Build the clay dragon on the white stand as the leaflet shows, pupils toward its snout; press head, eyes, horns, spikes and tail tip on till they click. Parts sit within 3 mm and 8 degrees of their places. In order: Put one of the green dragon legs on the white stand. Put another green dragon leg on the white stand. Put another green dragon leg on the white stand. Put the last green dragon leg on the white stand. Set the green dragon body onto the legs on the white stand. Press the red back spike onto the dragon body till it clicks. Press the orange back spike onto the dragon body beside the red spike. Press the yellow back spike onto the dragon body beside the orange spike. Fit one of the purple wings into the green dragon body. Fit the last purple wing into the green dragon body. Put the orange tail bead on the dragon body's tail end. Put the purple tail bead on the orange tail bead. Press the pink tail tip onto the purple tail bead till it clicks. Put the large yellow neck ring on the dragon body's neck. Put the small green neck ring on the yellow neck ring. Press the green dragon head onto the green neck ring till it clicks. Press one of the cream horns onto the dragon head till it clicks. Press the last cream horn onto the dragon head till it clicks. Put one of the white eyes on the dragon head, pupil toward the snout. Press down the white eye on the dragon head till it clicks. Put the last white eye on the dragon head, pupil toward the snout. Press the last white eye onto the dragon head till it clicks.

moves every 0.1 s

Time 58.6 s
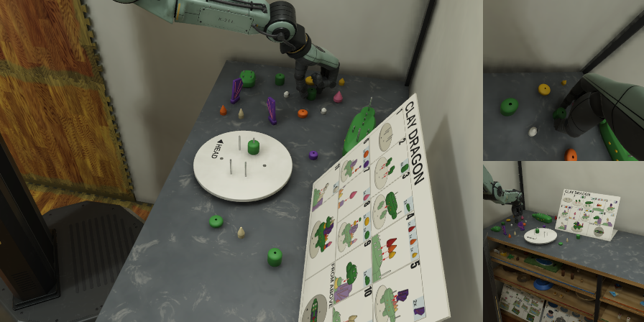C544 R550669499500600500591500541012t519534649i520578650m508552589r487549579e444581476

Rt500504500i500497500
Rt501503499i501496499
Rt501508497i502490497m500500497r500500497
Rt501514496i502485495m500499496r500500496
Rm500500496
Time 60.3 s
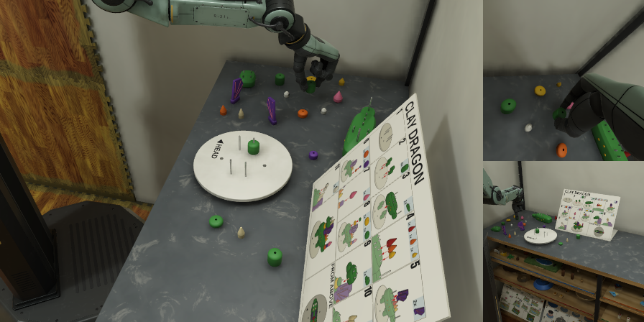C544 R547660494500600500591500542010t519536648i521576650m509553576r487551568e437586474

R476482457
R475487453
R474492453
R474495453500499501500
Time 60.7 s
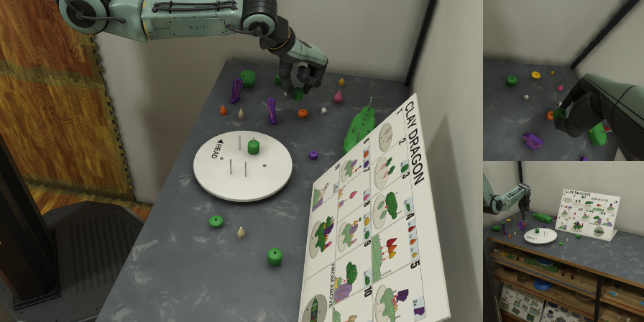C544 R536653475501600500591499542010t519536648i521576650m509553576r487551568e425594466

R474495453
R474495452
R474495452
R474495452
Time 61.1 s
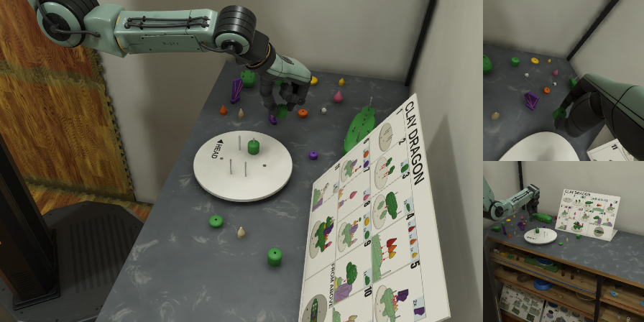C544 R524651454501600500590499543010t519536648i521576650m509553576r487551568e416597460

R474496452
R474496452500499501500
R474497453
R475498453
